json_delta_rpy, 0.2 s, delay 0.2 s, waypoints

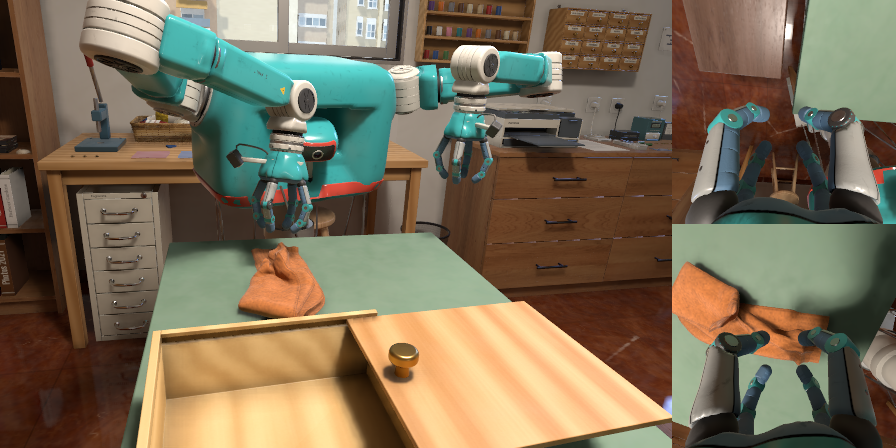R 296 -166 74, 14 -16 -98, -60 77 -22, 46, tips 0 -30 124, 29 0 123, 0 30 123, -30 0 123. L 345 213 140, 0 0 -100, 53 -84 -1, 47, tips 0 30 123, 30 0 123, 0 -30 123, -30 0 123. Base. Camera 1033 -509 362, -80 50 -33, 52 85 5

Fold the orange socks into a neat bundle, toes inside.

{"right": {"position": {"x": -26.3, "y": 10.2, "z": -2.5}, "rotation": {"roll": 9.1, "pitch": 7.9, "yaw": -4.3}, "thumb": {"thumb_x": 0.0, "thumb_y": 0.4, "thumb_z": -0.9}, "index": {"index_x": 0.4, "index_y": 0.0, "index_z": 0.1}, "middle": {"middle_x": 0.0, "middle_y": 0.0, "middle_z": 0.1}, "ring": {"ring_x": 0.1, "ring_y": 0.0, "ring_z": 0.3}}, "left": {"position": {"x": 0.8, "y": -0.2, "z": 0.7}, "rotation": {"roll": 0.1, "pitch": -0.1, "yaw": 0.0}, "grip": 0.38, "thumb": {"thumb_x": 0.0, "thumb_y": 0.1, "thumb_z": 0.0}, "index": {"index_x": 0.1, "index_y": 0.0, "index_z": -0.1}, "middle": {"middle_x": 0.0, "middle_y": -0.4, "middle_z": 0.0}, "ring": {"ring_x": -0.3, "ring_y": 0.0, "ring_z": -0.1}}, "base": {"forward": 0.0, "left": 0.1, "turn_left": -0.1}}
